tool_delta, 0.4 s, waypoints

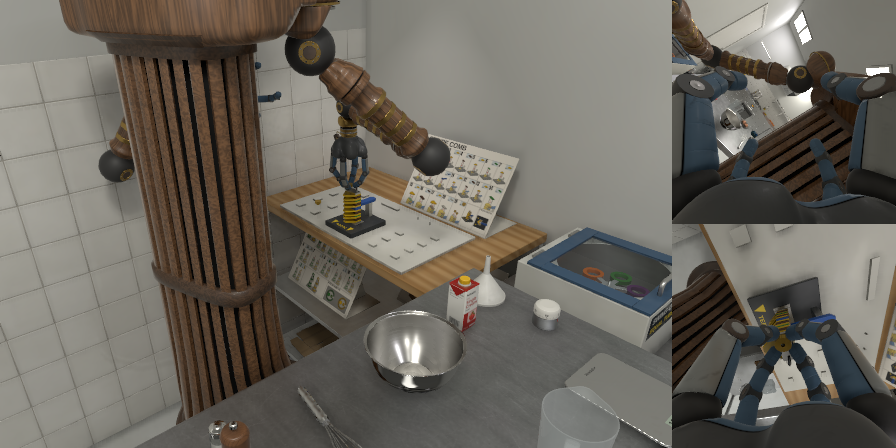R 34 680 1732, 1 100 0, 92 -1 -38, 23, tips 0 -23 178, 20 -4 176, 4 20 177, -22 4 178. L -263 330 1669, 66 -30 -69, 3 -90 43, 138, tips 0 79 179, 78 0 179, 0 -79 179, -78 0 179. Base. Camera 1714, -1 44 90, 100 2 0

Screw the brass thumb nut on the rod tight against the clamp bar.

R500500497500500483502t500500500i500500500m500501500r500501499 L500500500500500500501t500500500i500500500m500500500r500500500 B500500500
